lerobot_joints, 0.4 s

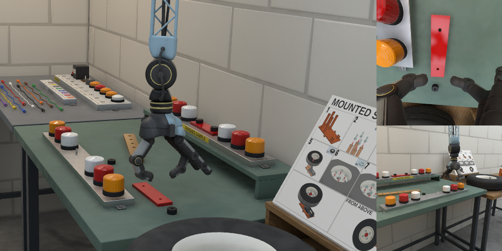R joints 27 76 -4 106 12 -3 -28, 503 -294 916, -2 -9 -100, 98 -21 0, 48, tips 0 -37 159, 30 125 156, 0 34 161, -30 125 157. Torso joints 932. Camera -478 -1518 1448, 64 73 -24, 76 -65 5
{"j1.pos": 26.9, "j2.pos": 75.8, "j3.pos": -4.4, "j4.pos": 106.1, "j5.pos": 11.8, "j6.pos": -3.2, "j7.pos": -27.8, "grip.pos": 32, "thumb_x.pos": 0.0, "thumb_y.pos": -36.9, "thumb_z.pos": 159.2, "index_x.pos": 30.3, "index_y.pos": 125.1, "index_z.pos": 156.5, "middle_x.pos": 0.0, "middle_y.pos": 34.4, "middle_z.pos": 160.6, "ring_x.pos": -30.3, "ring_y.pos": 124.7, "ring_z.pos": 157.1, "t1.pos": 932.1}

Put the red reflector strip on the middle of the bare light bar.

{"j1.pos": 26.5, "j2.pos": 78.5, "j3.pos": -4.2, "j4.pos": 104.3, "j5.pos": 11.9, "j6.pos": -4.2, "j7.pos": -27.4, "grip.pos": 32, "thumb_x.pos": 0.0, "thumb_y.pos": -37.1, "thumb_z.pos": 158.8, "index_x.pos": 30.3, "index_y.pos": 124.7, "index_z.pos": 156.4, "middle_x.pos": 0.0, "middle_y.pos": 35.6, "middle_z.pos": 160.7, "ring_x.pos": -30.3, "ring_y.pos": 125.1, "ring_z.pos": 156.8, "t1.pos": 932.0}
